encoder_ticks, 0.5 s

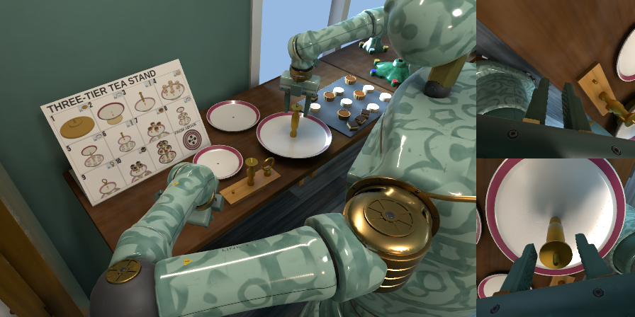R joints 113 64 -112 118 120 -95 162, 428 -299 141, -1 0 -100, -98 -17 1, 51. L joints 99 52 -110 120 96 -56 104, 442 142 86, 14 -39 -91, 31 -85 42, 18. Torso joints 296. Base. Camera 87 555 752, 41 -62 -67, -84 -55 0
3336,2772,774,3393,3414,972,3886,51,3176,2638,797,3411,3135,1408,3235,18,296,0,0,2048

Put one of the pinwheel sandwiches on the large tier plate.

3368,2784,780,3392,3457,935,3889,52,3176,2638,797,3411,3135,1408,3235,18,296,0,0,2048
